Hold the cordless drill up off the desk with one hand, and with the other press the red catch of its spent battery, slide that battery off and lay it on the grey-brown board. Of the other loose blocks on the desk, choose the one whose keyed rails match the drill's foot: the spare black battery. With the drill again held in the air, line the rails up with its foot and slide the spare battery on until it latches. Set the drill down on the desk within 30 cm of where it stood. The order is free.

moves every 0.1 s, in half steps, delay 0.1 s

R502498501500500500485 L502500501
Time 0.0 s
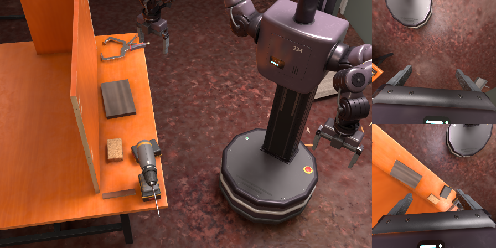C547 R470746581500600500581500442110e525673635 L618754452500600500581500441110e679676498

R504498507492492498500
R510496515483478495500
R515494527471464494500
R516494531460454495500
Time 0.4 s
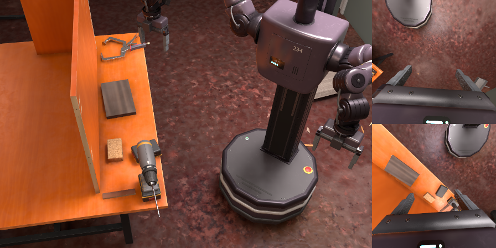C547 R472745584504599488589491456095e527677644 L618755452500600500581500441110e679676497

R511500528452450499500
R506506522447448504500 L501498502
R500510508445450512500e518570571
R495516496445454518500
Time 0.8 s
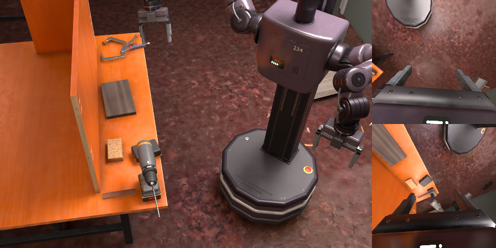C547 R473746589513587453599485499095e531691662 L618754452500600500581500441110e678676498

R491520479446456523500
R486524461445456528500
R483528441447458533500
R482528422451460536500
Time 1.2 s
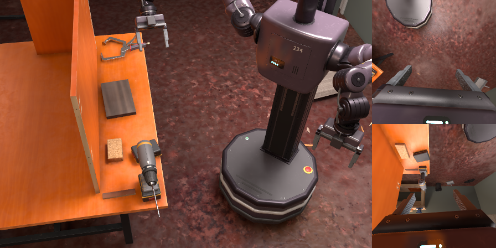C547 R470752580518565426593513534095e529708670 L618754452500600500581500441110e678676497

R485524405456462538500
R486520392462464539500
R492516386468466541500
R497512383474468543500
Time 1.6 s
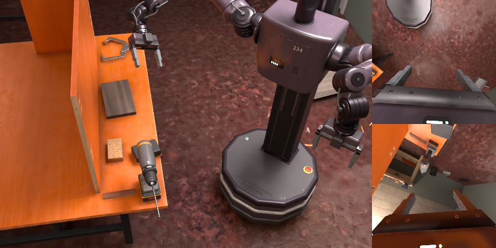C547 R466757557526547415571550549095e515719664 L618754452500600500581500441110e678676497

R502508380478470542500
R506506379482470543500
R508504380487470546500
R511504383491470549500
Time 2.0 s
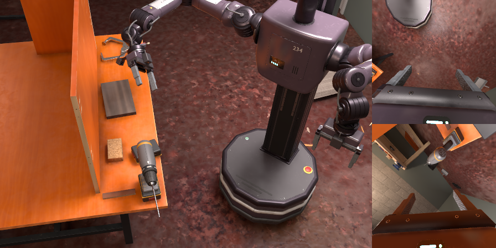C547 R467759530532544416536576554095e498731647 L618754452500600500581500441110e679676498

R517506384496468553500e443554374
R522504388499466558500e453526369
R521504394500462562500e468504369
R518510403504462561500e479482374
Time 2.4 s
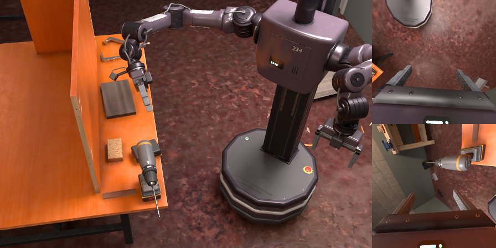C547 R470761505532556424487582555095e488739619 L618754452500600500581500441110e679676498

R513510414506460562500
R509514424507458564500
R503518437510458563500e509442401
R498520448515456560500e519430410 Le495500496
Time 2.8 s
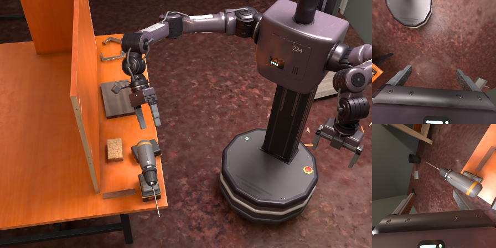C547 R472764487524574437435560546095e488729596 L618754452500600500581500441110e679675497

R494524461516454556500e528430414
R489528472519452553500e536442413
R488532482520446549500e543448412
R491542493524442542500e552462410
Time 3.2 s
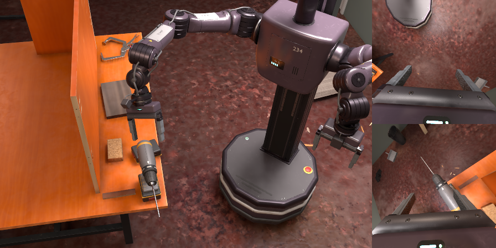C547 R470771479511589455404522520095e495715577 L618754452500600500581500441110e679676498

R491546502524446534500e552484415
R496546505520450526500e550494423
R500538508516460517500e543498441
R499522510512472509500
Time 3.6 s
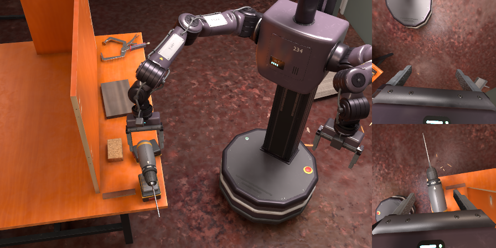C547 R468781479506596473401502484095e505712563 L618755452500600500581500441110e679676498

R502512509507486506500
hold
R502502507500500500500
hold
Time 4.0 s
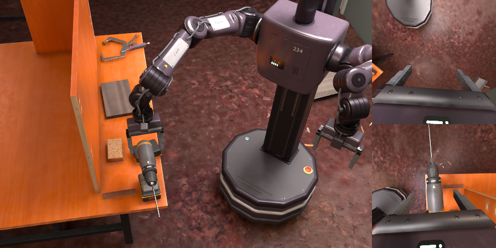C547 R468782480505597477403500478095e507712560 L618754452500600500581500441110e679676498

hold
hold
hold
R504500507
hold
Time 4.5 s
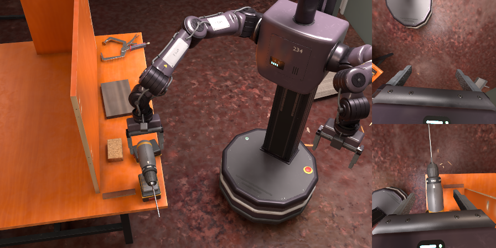C547 R468782480505597477403500478095e506712561 L618754452500600500581500441110e679676498

R502500507
R503500505
hold
hold
R503516503
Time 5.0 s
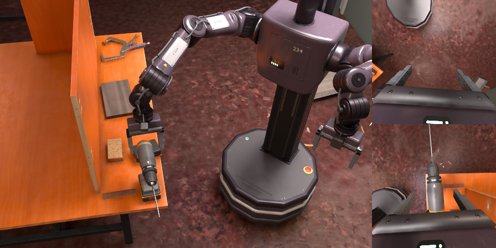C547 R468783481505597477403500478095e506712562 L618754452500600500581500441110e679676498

R501536502
R501552502
R501558502
R501560502
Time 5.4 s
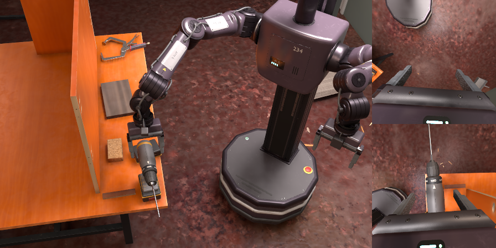C547 R469791480505597477403500478095e504717562 L618754452500600500581500441110e679676498

R501558504
R503550505
R501542502
R501530502
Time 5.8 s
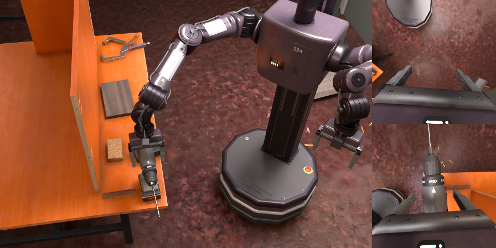C547 R468804481505597477403500478095e503723562 L618754452500600500581500441110e679676498

R503518503
hold
R501500504
hold
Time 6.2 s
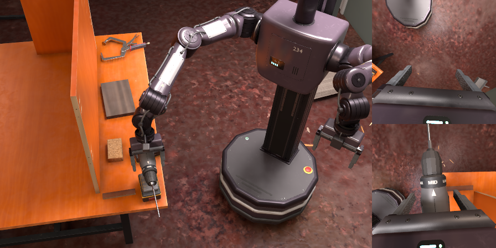C547 R468807480505597477403500478095e503724562 L618754452500600500581500441110e679676498

hold
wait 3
R501496502
hold
hold
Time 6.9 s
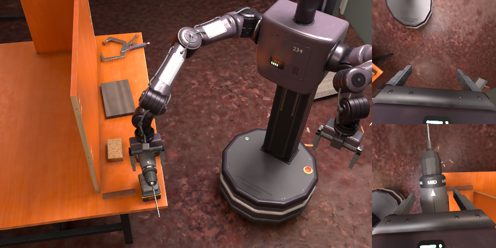C547 R468807480505597477403500478095e503724561 L618754452500600500581500441110e679676498

hold
R503498503500498500460 L501498502500500500480
R503498503500498500460
R501498504500500500460
hold
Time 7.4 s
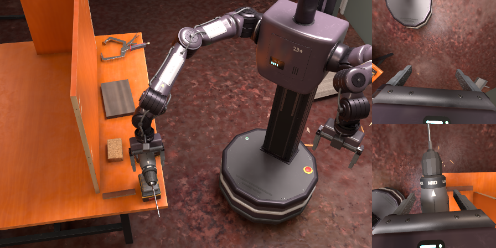C547 R468807480505597477403500477081e503724561 L618754452500600500581500441110e679676498

R503500505500500500460
R503500503500500500460
R503500503500500500490
R503500503500500500490
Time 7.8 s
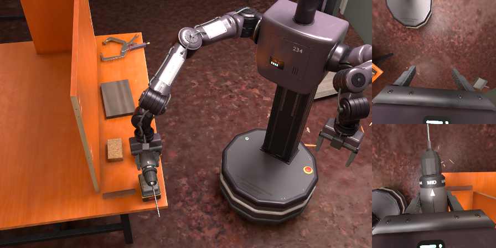C547 R468807480505597477403500477058e503724561 L618754452500600500581500441090e679676498

R503492503500500500490
R505474505500502500500
R508452508500506500500
R515426512498512499500
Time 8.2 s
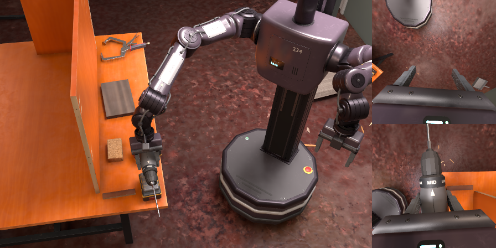C547 R469804481505597478402500479058e502722563 L617755451500600500581500441090e679676498

R527412524498520499500
R535422532498530499500 L505498504499500502500
R538440535498538499500 L509502496500500506500
R539460533500542500500 L523508485503502513500
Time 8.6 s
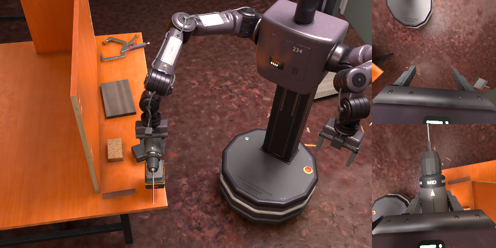C547 R475790486500597476400500501058e497714575 L618754451498600501581502441090e681677498

R537472531500542500500 L535518477504506524500
R538478529500544500500e492492523 L548534468506510539500
R536480528500544500500e500478516 L551550466507514550500
R535482530500544500500e506470510 L538566473505520557500
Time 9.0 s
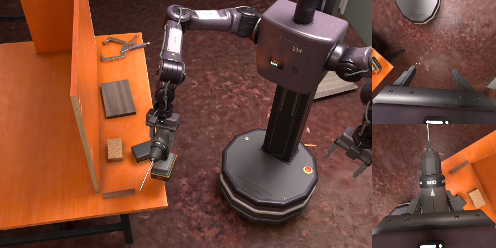C547 R482787493491597477406500535058e494712582 L627762445471596506572526436090e700693497

R531482529501542498500e509468505 L517574484503522557500
R526484526501538498500e508474500 L492570500501522550500
R521486522500532500500e507480498 L475562510499522541500e522590496
R522488527500532500500e509478496 L459560520497522541500e510550501
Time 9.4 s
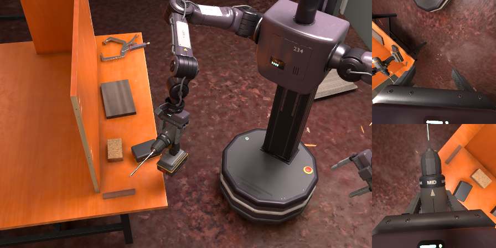C547 R489785497486597481420500561058e495706585 L626777442439577516545551426090e712721495

R525484530500538500500e512476495 L442564532496526545500
R532480534500544500500e517468492 L426564544494528546500
R535482532502544501500e521462491 L416560549492528543500
R533482532502544501500e520468489 L409546554491528541500
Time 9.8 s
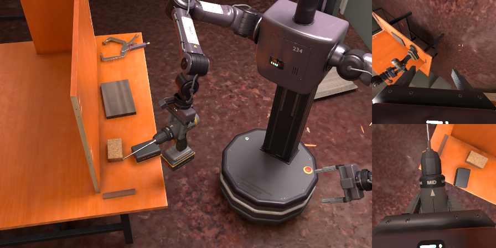C547 R495784504480597486444500583058e498700585 L610791450421554528509557418090e711733493

R533484532500544500500e515478490 L405536559490526537500
R533484532500544500500e520472489 L404526563489526534500
R532484534500544500500e526464488 L405520567487526534500
R534482534500544500500e525466490 L408514572487526532500
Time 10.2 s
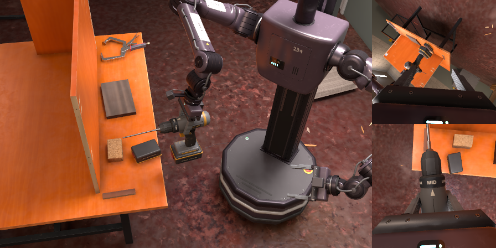C547 R502782510476597494475500597058e502694584 L588798463416534542477548415090e702754488

R536482535500546500500e525470490 L410510577486526529500
R538482535500546500500e524472490 L414504580484526529500
R539482533500544500500e525472492 L418500585484526529500
R537482533500544500500e525474492 L424500589484526529500
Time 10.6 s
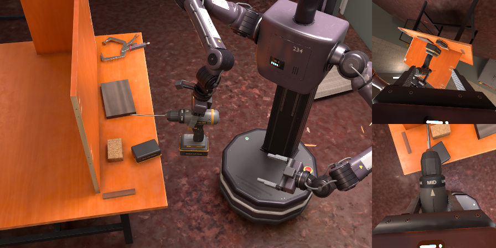C547 R510780517476597502510500599058e507687583 L568800480420521556450530418090e688767484

R536482535500544500500e524474494 L429500592484528529500
R538482535500544500500e524474496 L435498592482528526500
R539484533500544500500e525476499 L446496585483524522500
R539484531500544500500e523478498 L461498568487518517500
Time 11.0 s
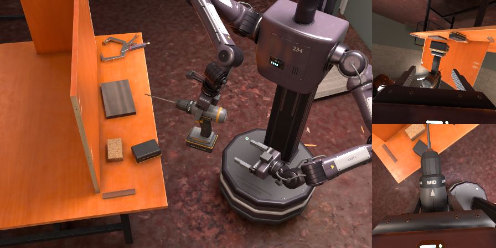C547 R518778524478597511543500590058e512682583 L554800500430513570430508429090e673773482

R539482531500544500500e515484500 L475498547492512512500
R544482522500540500500e518484495 L488498528496508507500
R548484507500534500500e525486484 L497498512497504503500
R551486487500526500500e526492472
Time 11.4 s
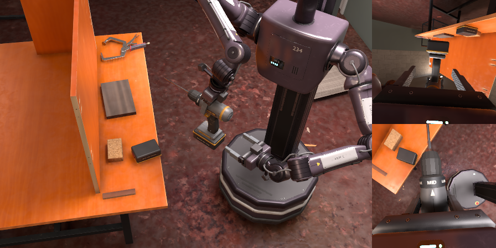C547 R527777529482597517569500573058e516679582 L550800507434512574425500433090e668774481

R552488469498516499500e526500459
R547490465e526502457
R533490472500502500500e524502467
R519492484e517502478
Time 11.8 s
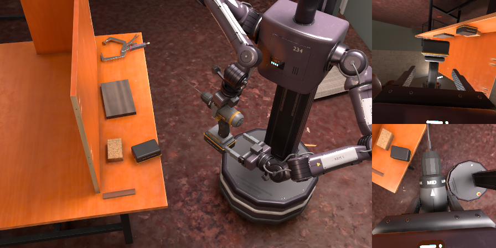C547 R536776522484597518574500567058e521679574 L550800506434512574425500433090e668774481

R507492496e507500489
R502490501e502498499
Re502498501
R501490502498500499500
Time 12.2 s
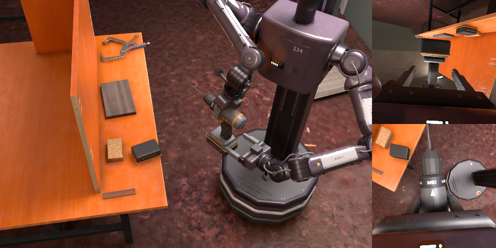C547 R537776521484597518574500567058e521679573 L550800506434512574425500433090e668774481

hold
hold
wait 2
L503496505
hold
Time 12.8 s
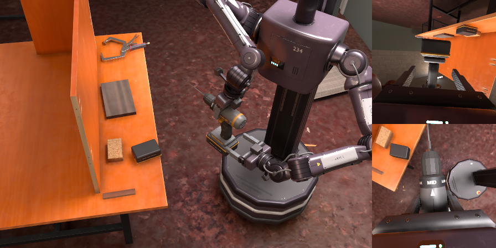C547 R537776521484597518574500567058e521679573 L550800506434512574426500433090e668774481

hold
hold
L489502516
L478504527
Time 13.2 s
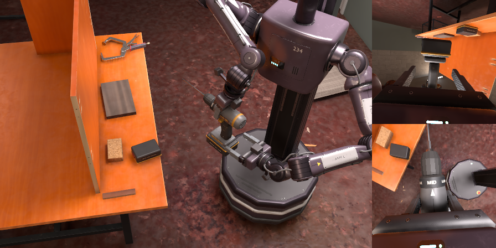C547 R537776521484597518574500567058e521679573 L549800508434512574426500433090e668775481

L471506538502500501500
L466506542
L463506544499500502500
L466506540
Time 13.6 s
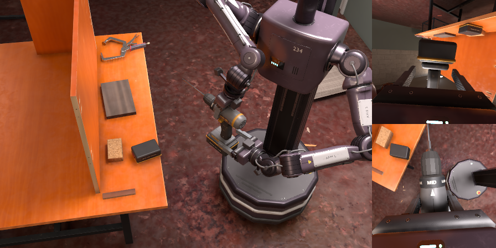C547 R537776521484597518574500567058e521679573 L541801516434511574425500434090e662779483

L471506538500500500500
L472504534
L477502529
L483500524
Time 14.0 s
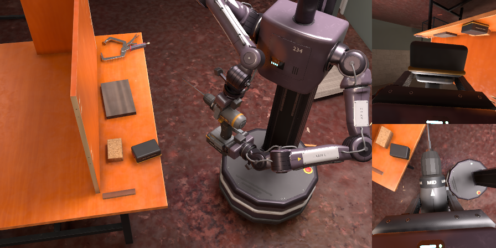C547 R537776521484597518574500567058e521679573 L535803523434511574425500434090e656782485

L489500518
L492500512
hold
hold
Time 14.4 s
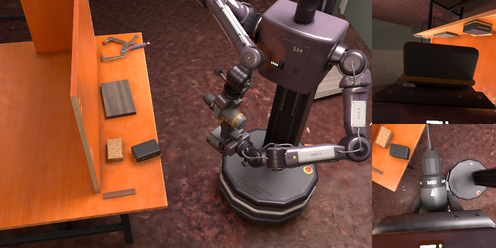C547 R537776521484597518574500567058e521679573 L533803526434511574425500434090e654783486

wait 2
L501498502500500500460
L501498502500500500460
L501498502500500500460
hold
L501498502499500502460
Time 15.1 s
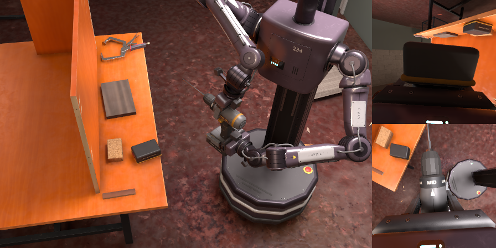C547 R537776521484597518574500567058e521679573 L533803526434511574425500434073e654783486

L501498502499500502460
L501498502500500500490
L501498502500500500490
L501498502499500502490
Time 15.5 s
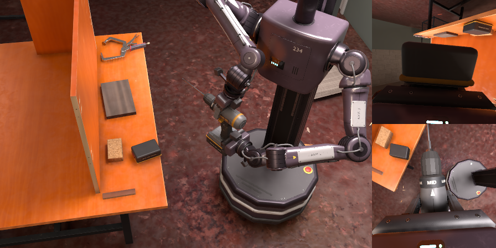C547 R537776521484597518574500567058e521679573 L533803526434511574425500433062e654783486

hold
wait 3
R501500502500500500540
R502500501500500500540
R499496502498500499540
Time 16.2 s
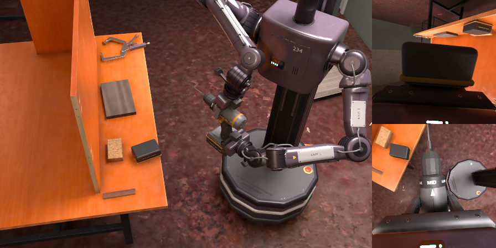C547 R537777521484597518574499567058e521679572 L533804526434510574425501433062e654783486

R499494502498500499540
R503498505500500500533
hold
hold
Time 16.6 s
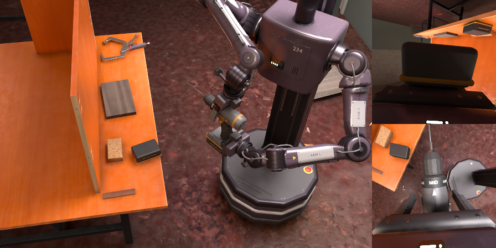C547 R537776521484597518574500567098e521679573 L533804526434510574425500434062e654783486

hold
hold
hold
R501484502e512490503
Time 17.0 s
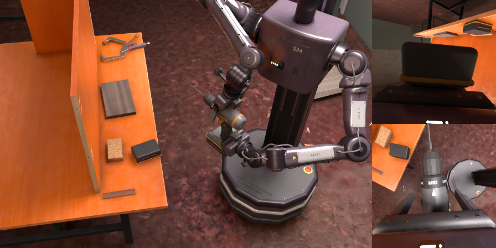C547 R537776521484597518574500567102e521679573 L533804526434510574425500434062e654783486

R501458502e529470514
R501438502498500499500e534462528 L504492501498500499500
R503428503495500496500e521468537 L504492501498500501500
R501436504488500491500 L502494501492500508500
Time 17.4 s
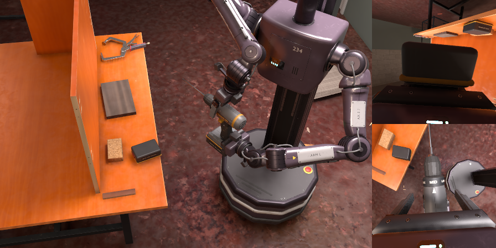C547 R537767521485597517574500567102e526672580 L533804526434510574425499434062e655783486

R496460505480500482500 L499496502482500520500
R495486509472500474500 L498496501468500533500
R493506511463500467500 L498494501456500546500
R493516511460500464500 L499492502450500555500
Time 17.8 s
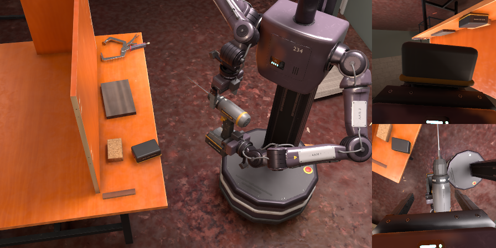C547 R536760522501600499574500567102e511678598 L533804525432510572428471436062e656782485

R495518511458500464500 L500494500447498558500
R497518512458500464500 L500492500446498560500e511486489
R497516510459500462500 L502492501446500560500
R495516509459500462500 L502492499446500560500
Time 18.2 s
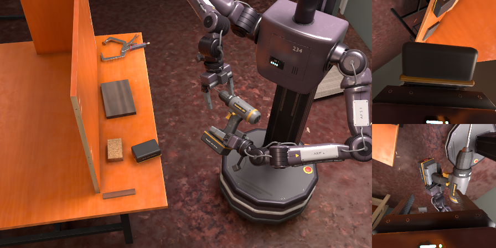C547 R534764524528591469574500567102e496701623 L532804526427507568456419461062e659779483

R493518511458500464500e488636596 L501492498449498558500
R492522512460500464500e506630591 L502492501449498558500
R492526512461500462500 L502490501446500560500
R494528513458500464500 L502490499446500560500
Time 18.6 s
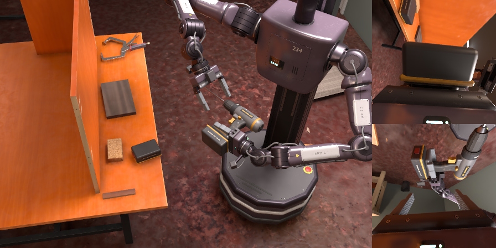C547 R532769526551565444574500567102e497729644 L532803525425500566503400503062e659778481

R492530512458502464500e537554560 L502490499449500558500
R490532514461502462500e527522538 L503492503449500558500
R488532515461500462500e508498515 L503492503446500560500
R488530515460500466500e489492489 L504494501449500558500
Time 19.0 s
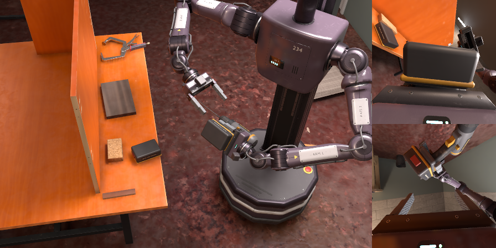C547 R530776529564528429574499567102e503736654 L532802526427492568548424543062e657775480

R490526514463500469500 L502490501452500553500
R495524511469502471500 L503492503455500550500
R506520500473502476500e459510431 L503492503458500547500
R520514487478500482500e462528425 L504494501464500542500
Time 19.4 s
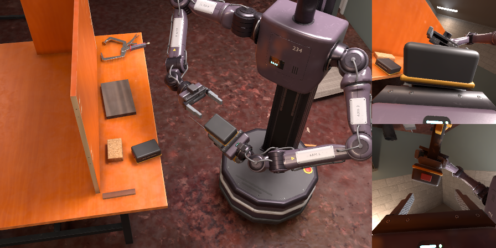C547 R527783531567493426574499567102e497736644 L533802526431488572572472564062e653772478

R536506468485500488500e472536434 L504492501473500530500
R545500456491500493500 L504494501483500518500
R546496454 L503492503492500508500
R540498461
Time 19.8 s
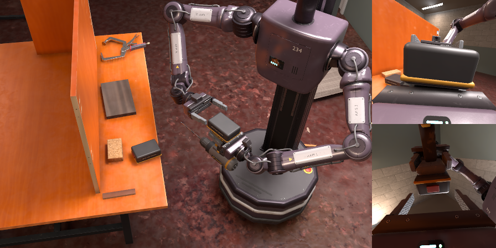C547 R535784523566481427574500567102e492742631 L533802526434488574574500567062e651770477

R528498473
R519498484 L502492501
R510498494
R504498499
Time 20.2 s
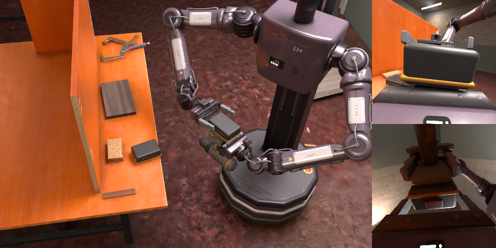C547 R540784518566481427574500567102e491743628 L533802526434488574574500567062e651770477

hold
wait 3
R504498499
hold
hold
